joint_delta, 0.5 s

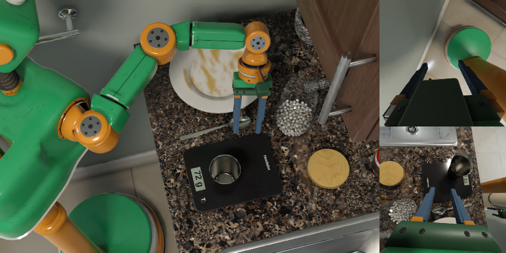R joints 101 -3 101 65 46 90 87, 305 -400 1046, -45 -20 -87, -54 83 9, 40. L joints -17 5 -11 36 0 -13 0, 88 189 575, 9 0 -100, -21 -98 -2, 80. Torso joints 858. Camera -172 -614 2149, 34 27 -90, 53 -85 -6

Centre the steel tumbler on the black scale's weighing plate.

R726652447799516396201500 L496501500509500494500500
